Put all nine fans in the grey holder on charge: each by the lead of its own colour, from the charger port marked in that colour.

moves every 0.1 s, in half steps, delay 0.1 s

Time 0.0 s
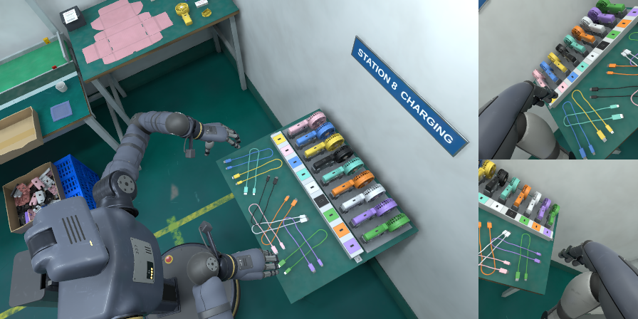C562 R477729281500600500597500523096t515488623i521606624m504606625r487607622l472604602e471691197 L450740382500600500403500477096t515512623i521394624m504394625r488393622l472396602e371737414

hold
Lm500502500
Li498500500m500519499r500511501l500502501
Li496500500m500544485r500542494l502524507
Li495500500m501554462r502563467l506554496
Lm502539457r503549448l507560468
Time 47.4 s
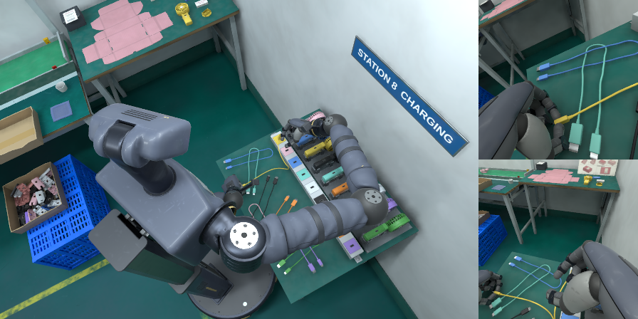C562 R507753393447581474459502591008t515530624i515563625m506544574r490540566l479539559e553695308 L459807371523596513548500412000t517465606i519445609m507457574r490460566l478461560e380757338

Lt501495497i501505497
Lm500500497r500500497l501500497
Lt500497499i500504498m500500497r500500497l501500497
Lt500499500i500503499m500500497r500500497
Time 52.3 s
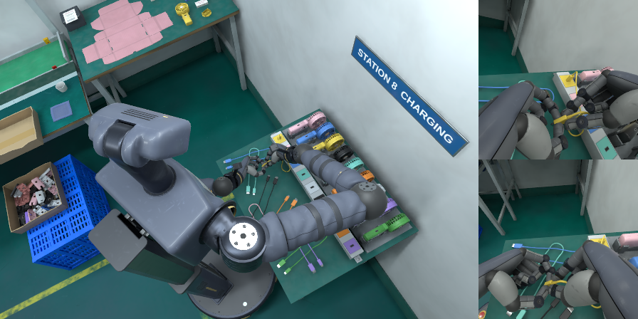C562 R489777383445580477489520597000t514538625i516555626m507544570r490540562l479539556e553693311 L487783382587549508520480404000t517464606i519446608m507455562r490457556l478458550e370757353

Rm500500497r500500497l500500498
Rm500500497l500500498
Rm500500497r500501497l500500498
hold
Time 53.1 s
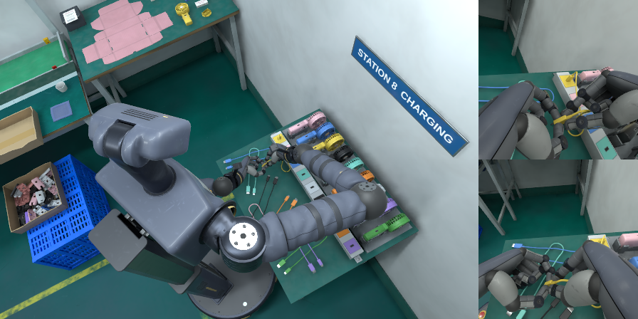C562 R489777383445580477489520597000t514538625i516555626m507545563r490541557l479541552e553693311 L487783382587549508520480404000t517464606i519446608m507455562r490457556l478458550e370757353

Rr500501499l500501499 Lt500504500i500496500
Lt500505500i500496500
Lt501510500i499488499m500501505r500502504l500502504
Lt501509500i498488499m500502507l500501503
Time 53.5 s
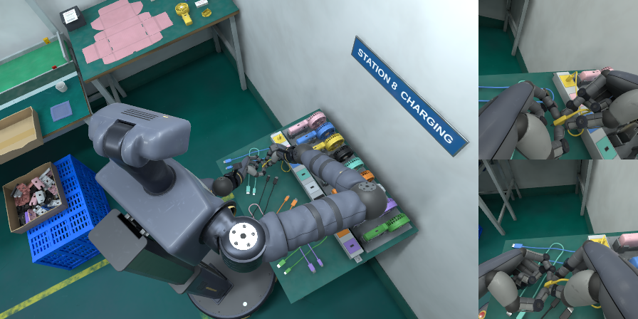C562 R489777383445580477489520597000t514539625i516555626m507545563r490542556l478542551e553693311 L487783382587549508520480404005t517469606i519442608m507455562r490457556l478458551e370757353

Lt500505500i498490499m500502508r500502506l501502505
Lt500499500i499499500m499500506r500500504l501501502
Lt500496500i500503501m499499505r500500504l500500502
Lm500499503l500500502
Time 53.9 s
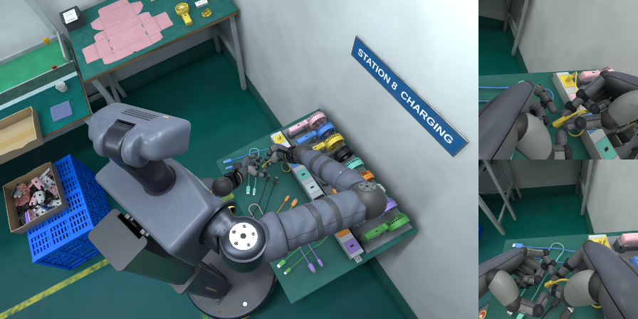C562 R488777383445580477489521597000t514539625i516555626m507545563r490542556l478542551e553693311 L487783382587549508520480404015t517474606i517432607m506457572r490459562l478460556e371757353

Lr500500502
Lt500498500r500500502l500500502
L497500501
L487500499r500501501l501500502
L474502495e475496503
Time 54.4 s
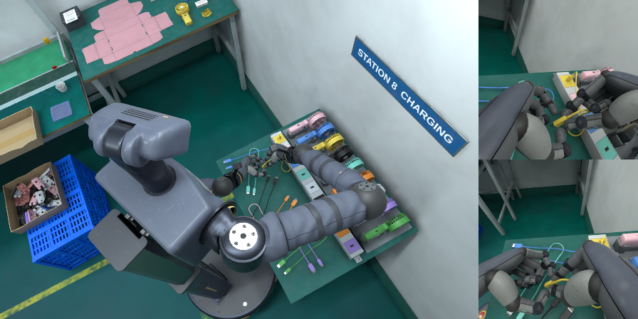C562 R488777383445580477489520597000t514539625i516555626m507545563r490542556l478542551e553693311 L487783382587549508520480404011t517471606i517434608m506456574r490459566l478460558e370757353

L460500492e462490503
R500498500 L450498490t500501500e452484500
R507486503 L444490489e444478498
R517472507501500498500 L438484487e440474499
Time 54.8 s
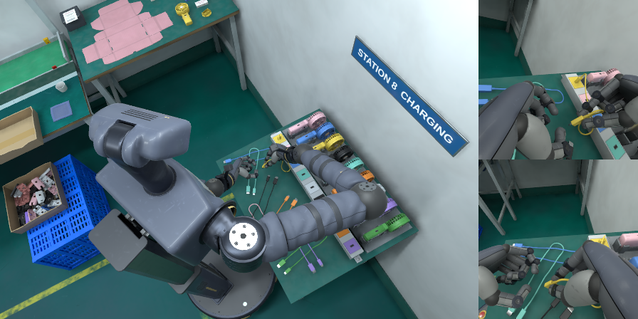C562 R489777383445580477489521597000t514539625i516555626m507545563r490542556l478542551e553693311 L477782380587549508520480404011t517471606i517434608m506456574r490460566l479460559e362755354

R531464513506496492500 L441484486e442472499
R542462518509492484500 L450486490e452474500
R552466520512490477500 L472492495e471484501
R558472522513486473500 L492498499
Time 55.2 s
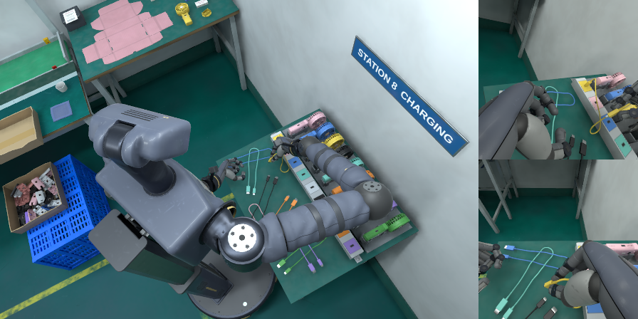C562 R497769386453586479487517598000t514539625i516555626m507545563r490542556l478542551e554688310 L465779378587549508520480404011t517472606i517434608m506456574r490460566l479460559e350749354

R560480523513486473500 L500500500
R560484523516486472500
R558488522516486472500e500474504
R555492523514486471500e500478504 Le500506500
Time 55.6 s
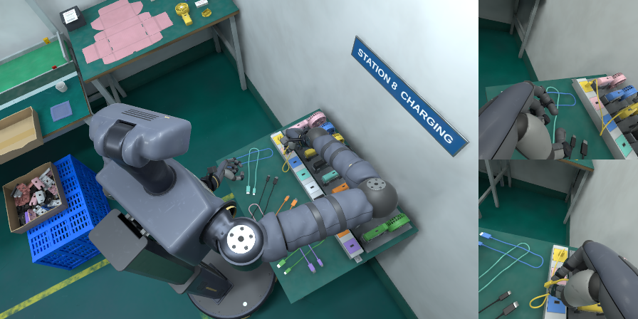C562 R511765392474595486479509597000t514539625i516555626m507545563r490542556l478542551e555681309 L465779378587549508520480404011t517472606i517434608m506456574r490460566l479460559e349748354

R555496523514486471500e500486504
R557500524516488472500
R558508522515488474500
R558512522515486474500
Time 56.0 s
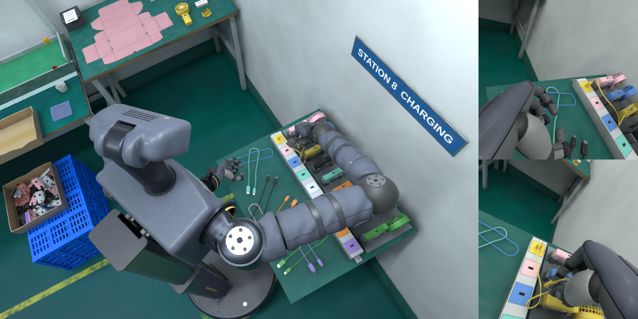C562 R524765397496600495471503596000t514539625i516555626m507545563r490542556l478542551e555678310 L465779378587549508520480404011t517472606i517434608m506456574r490460566l479460559e349749354

R554520521515486474500
R550528521513488475500
R539532516509492484500e495514513
R526532511503498493500
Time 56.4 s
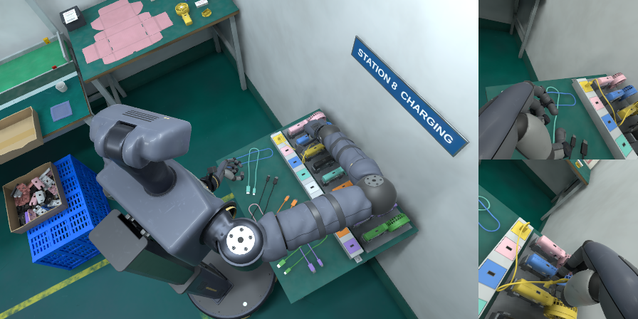C562 R536770402514599505462500592000t514539625i516555626m507545563r490542556l478542551e554681311 L465779378587549508520480404011t517472606i517434608m506456574r490460566l479460559e349749354

R513520505502500496500
R504508502
hold
hold
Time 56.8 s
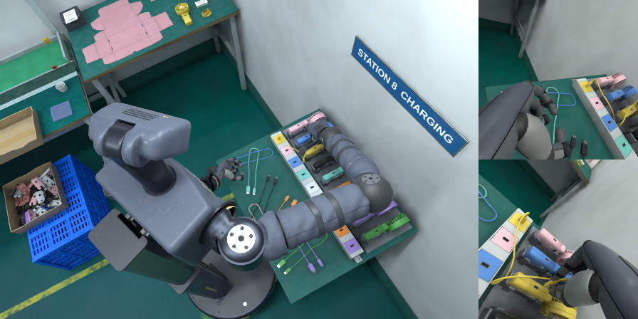C562 R539774403516598507461500592000t514539625i516555626m507545563r490542556l478542551e553683313 L465779378587549508520480404011t517472606i517434608m506456574r490460566l479460559e349748354

hold
hold
R504510500499508513500
R507522499500514526500
R508528497499514523500
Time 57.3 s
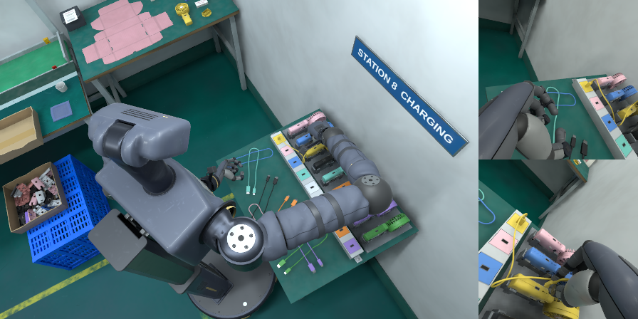C562 R539775403510599506465498594000t514539625i516555626m507545563r490542556l478542551e554684312 L465779378587549508520480404011t517472606i517434608m506456574r490460566l479460559e349748354

R507526499499510517500
R502514501
hold
hold
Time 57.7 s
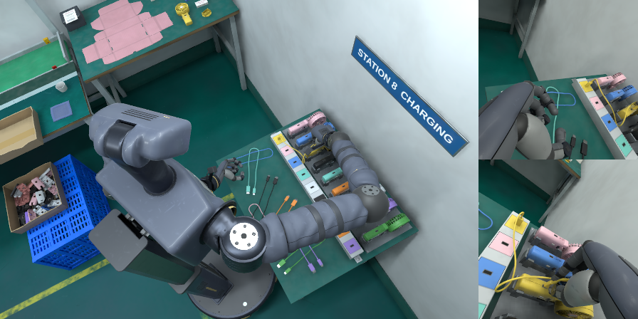C562 R540779403499600505471495596000t514539625i516555626m507545563r490542556l478542551e553693309 L465779378587549508520480404011t517472606i517434608m506456574r490460566l479460559e349748354

hold
R502502501
R502506501499500502500
R501508503
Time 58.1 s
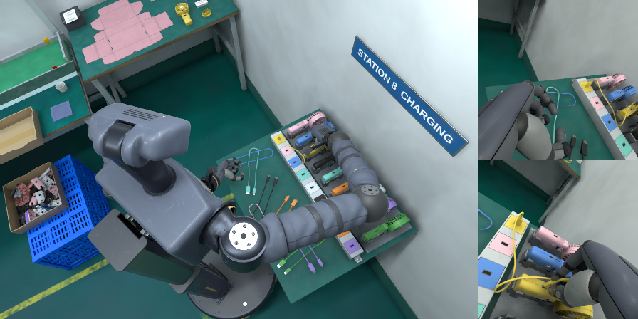C562 R540780403500600505471495595000t514539625i516555626m507545563r490542556l478542551e553693310 L465779378587549508520480404011t517472606i517434608m506456574r490460566l479460559e349748354

R502508505
R502510501
R499510497
hold
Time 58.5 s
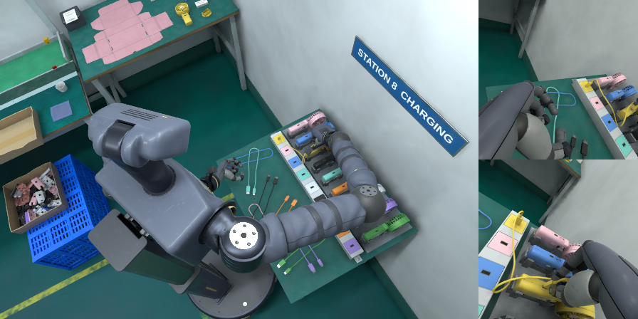C562 R540781404499600505471495596000t513539625i516555626m507545563r490542556l478542551e553695310 L465779378587549508520480404011t517472606i517434608m506456574r490460566l479460559e349748354

hold
hold
R499506497500504500500t504520493i504479492r500501500
R498506495500508500500t505524490i505476489
